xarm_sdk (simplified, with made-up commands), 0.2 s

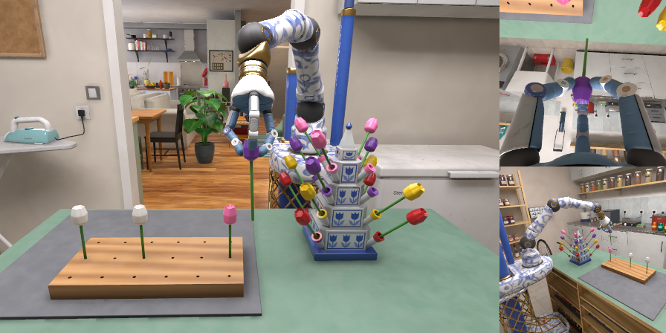R 699 -253 316, 57 -3 -82, 39 89 24, 27, tips 0 -21 146, 18 10 146, -19 11 146. Base. Camera 1288 -275 452, -96 3 -28, 3 100 1
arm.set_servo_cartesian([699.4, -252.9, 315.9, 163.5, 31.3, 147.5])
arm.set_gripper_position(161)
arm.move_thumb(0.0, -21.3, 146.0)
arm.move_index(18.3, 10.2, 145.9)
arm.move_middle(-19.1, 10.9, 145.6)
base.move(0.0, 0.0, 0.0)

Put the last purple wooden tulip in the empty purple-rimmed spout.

arm.set_servo_cartesian([705.3, -208.2, 341.4, 165.7, 31.1, 150.2])
arm.set_gripper_position(75)
arm.move_thumb(0.0, -13.6, 142.9)
arm.move_index(9.2, 4.8, 141.6)
arm.move_middle(-9.6, 5.5, 141.0)
base.move(0.0, 0.2, 0.0)
